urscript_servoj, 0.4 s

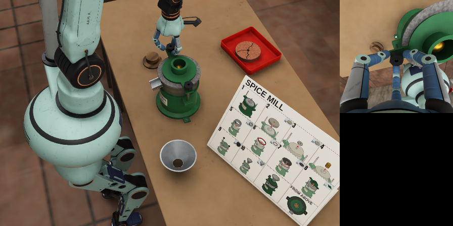R joints -16 0 133 -3 39 156, 296 91 204, 0 1 -100, -74 -67 0, 33, tips 0 -25 147, 22 13 146, -21 12 146. Torso joints 269. Base. Camera -63 -894 1275, 20 54 -82, 94 -34 0
servoj([-0.2849, 0.0009, 2.3193, -0.0488, 0.6868, 2.7261])
rq_move(196)
set_thumb([0.000, -0.025, 0.147])
set_index([0.022, 0.013, 0.146])
set_middle([-0.021, 0.012, 0.146])
set_torso([0.269])
set_base([0.000, 0.000, 0.0000])

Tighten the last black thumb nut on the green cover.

servoj([-0.2805, -0.0012, 2.3222, -0.0472, 0.6869, 1.8789])
rq_move(187)
set_thumb([0.000, -0.027, 0.147])
set_index([0.023, 0.013, 0.146])
set_middle([-0.022, 0.013, 0.146])
